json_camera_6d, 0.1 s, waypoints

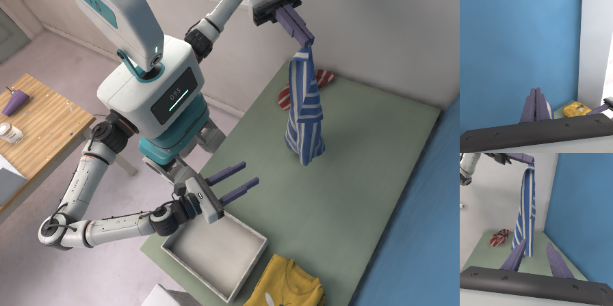R 51 59 774, 84 -44 31, 54 67 -51, 53. L 176 -260 624, 45 81 -37, -88 46 -6, 2. Base. Camera 1004, -20 -49 -85
{"right": {"position": [0.051, 0.059, 0.774], "rotation": [-0.020, -0.594, -0.804, 0.537, 0.672, -0.510], "gripper": 0.053}, "left": {"position": [0.176, -0.260, 0.624], "rotation": [-0.123, -0.352, -0.928, -0.884, 0.463, -0.058], "gripper": 0.002}, "base": [0.000, 0.000, 0.000]}

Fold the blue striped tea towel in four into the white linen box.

{"right": {"position": [0.056, 0.052, 0.778], "rotation": [-0.023, -0.593, -0.805, 0.539, 0.670, -0.510], "gripper": 0.053}, "left": {"position": [0.165, -0.260, 0.624], "rotation": [-0.138, -0.345, -0.928, -0.921, 0.390, -0.008], "gripper": 0.001}, "base": [0.000, 0.000, 0.000]}
